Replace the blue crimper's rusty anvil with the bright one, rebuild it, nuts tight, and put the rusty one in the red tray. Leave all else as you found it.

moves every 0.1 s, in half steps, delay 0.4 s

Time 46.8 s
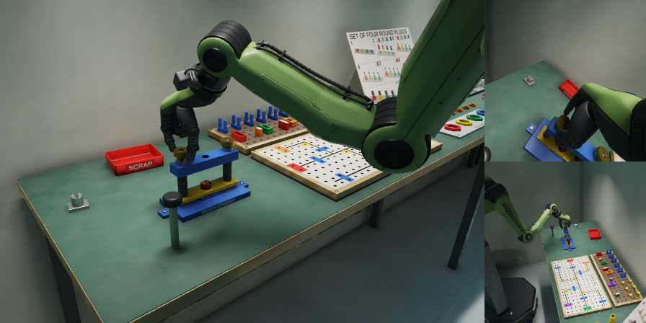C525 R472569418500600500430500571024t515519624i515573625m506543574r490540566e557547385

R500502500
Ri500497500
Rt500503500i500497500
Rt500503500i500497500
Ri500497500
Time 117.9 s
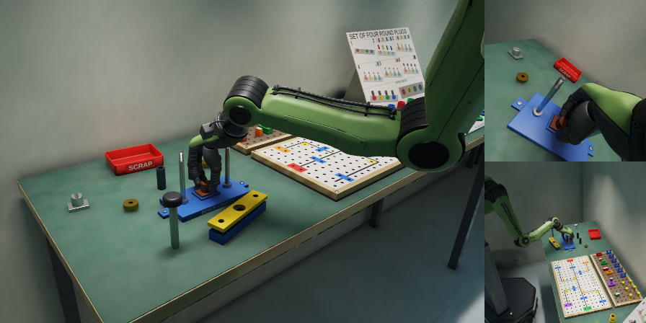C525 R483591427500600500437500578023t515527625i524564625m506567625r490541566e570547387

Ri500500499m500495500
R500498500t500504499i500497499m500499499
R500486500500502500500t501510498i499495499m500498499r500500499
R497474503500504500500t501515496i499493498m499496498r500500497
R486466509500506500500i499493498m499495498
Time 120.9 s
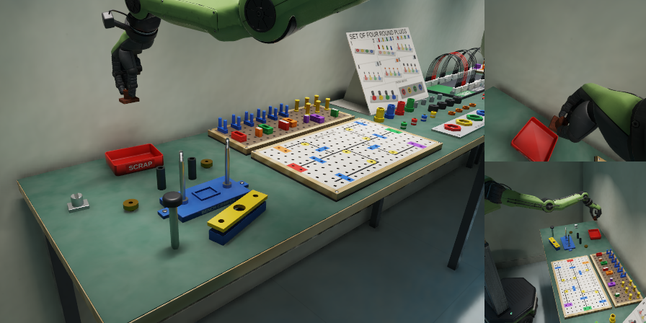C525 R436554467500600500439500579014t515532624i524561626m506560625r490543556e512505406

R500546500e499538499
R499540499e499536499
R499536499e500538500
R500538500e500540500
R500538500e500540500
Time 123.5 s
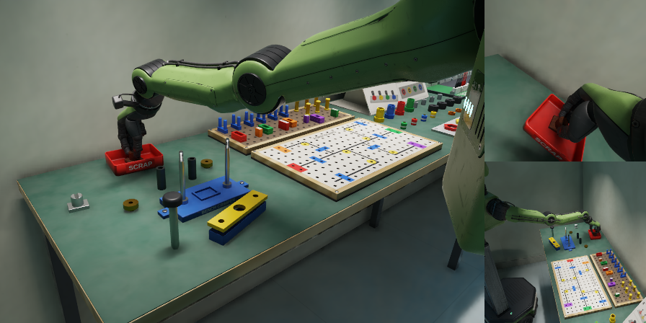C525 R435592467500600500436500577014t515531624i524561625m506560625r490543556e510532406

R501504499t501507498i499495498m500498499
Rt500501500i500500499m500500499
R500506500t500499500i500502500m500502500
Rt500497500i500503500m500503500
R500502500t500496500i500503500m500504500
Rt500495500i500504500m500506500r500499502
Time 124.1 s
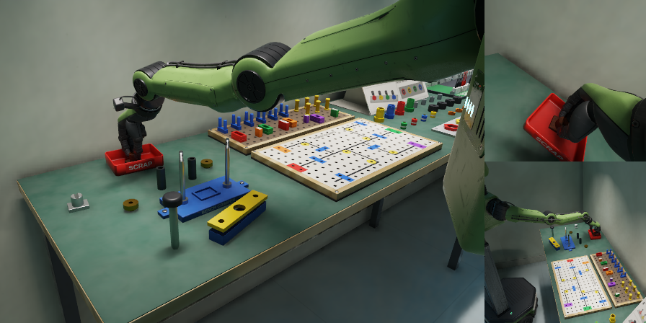C525 R435593467500600500436500577014t514531624i524561625m506560625r490543556e510531406

Rt501497500r500499505
Rr500499505
Rr500499506
Rm501501501r500499505
Rr500499504
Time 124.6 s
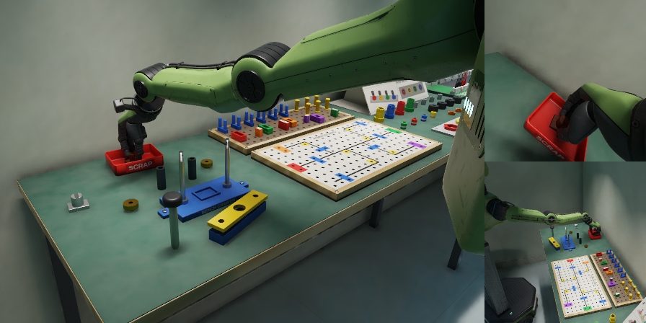C525 R435594467500600500436500577023t514527625i524565625m506564625r490543556e509531406

R500492500m501501501r500499503e500490500
R500478500m500501500e500478500
R500464500e500464500
R501454499e500462500
R500444497e503462500
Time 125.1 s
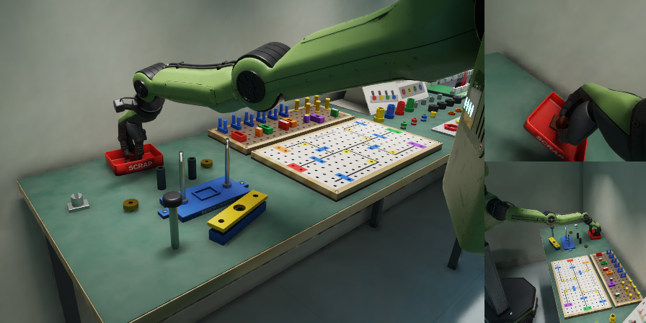C525 R435594467500600500436500577027t515525625i524567625m506567625r490541565e509531406

R500448500e503460500
R500456500e500458500
R500458500e500458500
R500460500500498500500e500458500
R501462499e500458500
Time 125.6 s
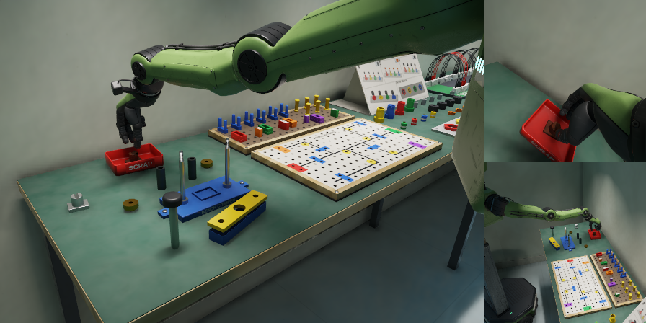C525 R435583467500600500436500577027t515525625i524567625m506568625r490540566e510523406

R501458499e500458500
R500456500e500456500
R500464500e497454500
R500478500e497460500
Re497480500
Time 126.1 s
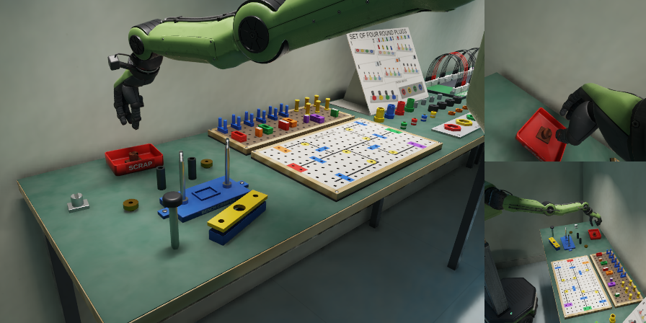C525 R435571467500600500436500577027t515525625i524567625m506568625r490540566e510511406

hold
hold
hold
hold
Ri500501500
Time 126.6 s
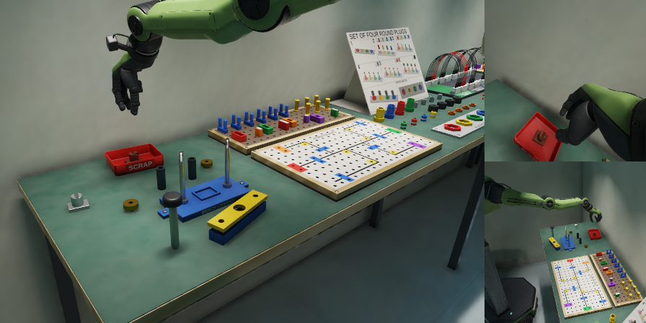C525 R435564467500600500436500577027t515525625i524567625m506568625r490540566e509501406

Rt500495501i499508502m499494497
Rt500482502i497521502m499482483
Rt500470500i496531500m499476464
Rt500468498i495530497m500483460
Ri494519496m501493467
Rt500489497m501499486
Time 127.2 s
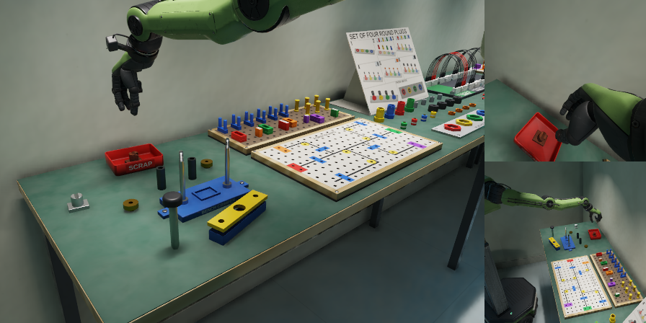C525 R435564467500600500436500577030t515523625i523572627m506565624r490540566e509501406

Ri497502499m501499494
Rm500500497
R500496497500502500500t500510502i499494502
R498490493499504501500t500518502i500488502
R498488487497506503500
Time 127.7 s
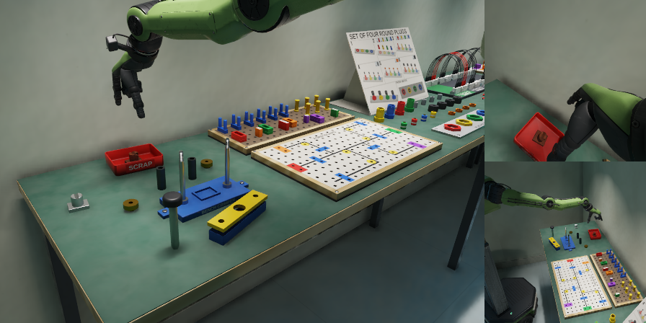C525 R435564467500600500436500577071t515489623i516606624m506543578r490540566e509501406

R496498478495508506500t500511500i500488500
R491514465492512509500t500509499i500490499
R487528448491514513500t500512500i500490500
R485536436490514518500t500513500i500488500
R484542427487514521500t500510500i500487500
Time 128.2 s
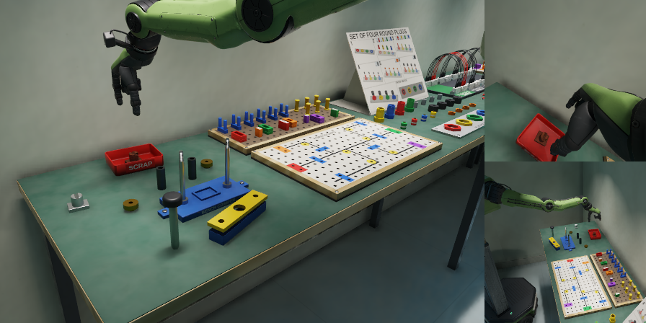C525 R435562466498600499438500579049t515505625i515594626m506543575r490540566e511505405

R482546420486514522500t500499500i500498500
R479550418486510522500t502517496i502482497m500500498r500501498
R479550418487506523500t500502500i500496500m500500499r500501500
R479548418487504523500t501518496i502480496m500500498r500500499
R480548420487504523500t499494501i499505501m500500501
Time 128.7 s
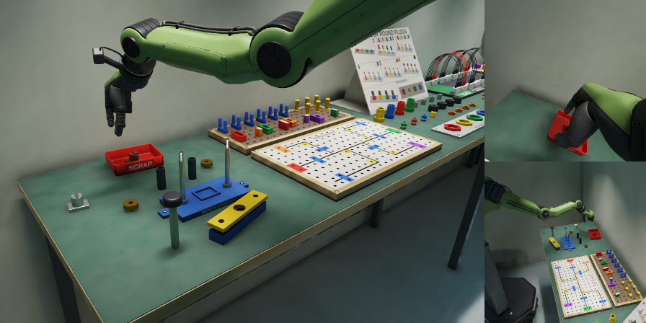C525 R431571449482598490449500586025t515520625i515576625m506543575r490540566e516519398

R481542427489502522500r500500501
R486536440491500519500r500500501
R490526457494500513500
R494516473496500507500
R498508487
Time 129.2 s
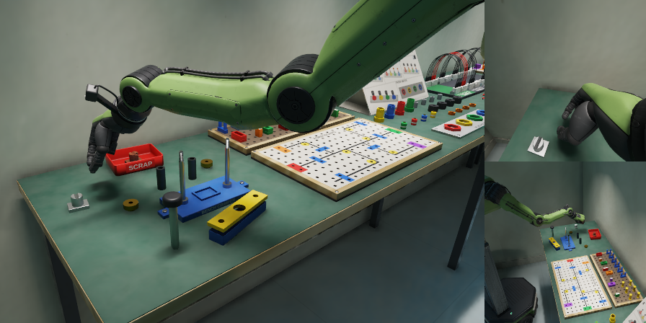C525 R424584427461590480454500589011t515529623i516565624m506543573r490540565e522532386

R498502496
hold
R499498499500500500500
hold
R500500500
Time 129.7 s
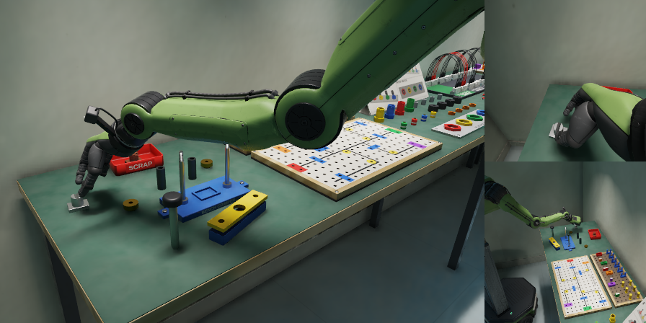C525 R422589419454585476454500589021t515521624i515572625m506543574r490540566e524536381

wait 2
R494512495500498500500t500504500i499496500
R490524491501496499500
R491526492503496497500t500504500i500495500
R497522497503496497500t500503500i500495500
R500512500t500503500i500495500
R501504501t500503500i500495500
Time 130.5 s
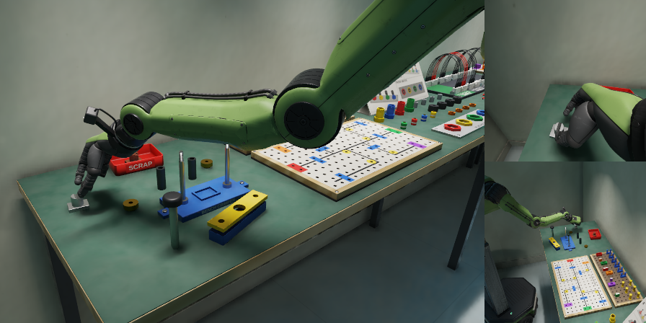C525 R422590418454585476454500589021t515522624i515572625m506543574r490540566e523536381

Rt500503500i500495500
Rt500503501i500499500
Rt500503501
Rt500502500i501496499
Rt500506498i501490498m500500498r500500498
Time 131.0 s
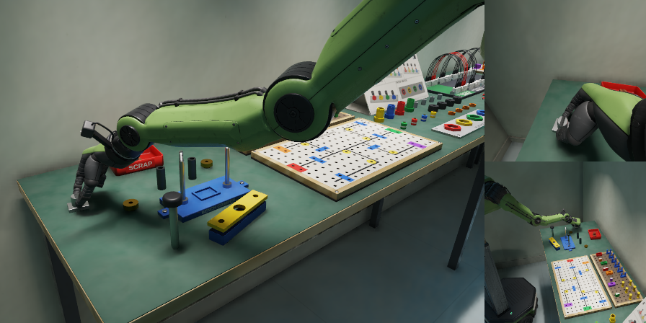C525 R421594417456586475451500587012t515527624i515565626m506543574r490540566e520534381

R500500500501498499500t500505498i501491498m500500497r500500497
R499498499506492490500t500507498i501491498m500500497
R496498499512482481500t501508498m500500497r500500497
R494498498514478478500m500500497r500500497
R494498498514476478500t501509498m500500497
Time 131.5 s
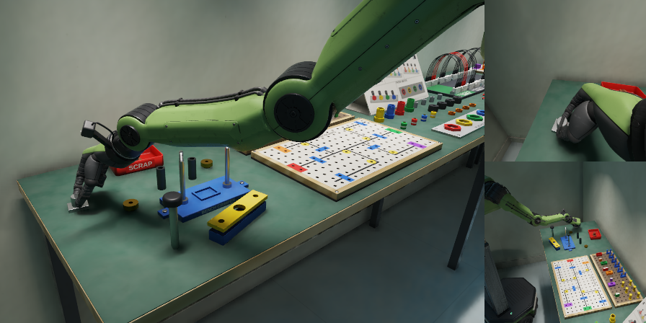C525 R421594417456586476451500587009t515529625i515563626m506543574r490540566e520534381

R494498498514474481500m500500497r500500497
R497498497516472482500i501492498m500500497
R497500497517472483500t501509498m500500497r500501497
R497500497516472485500i502491497m500500497
R496500496516472488500t500510497m500500497r500501498
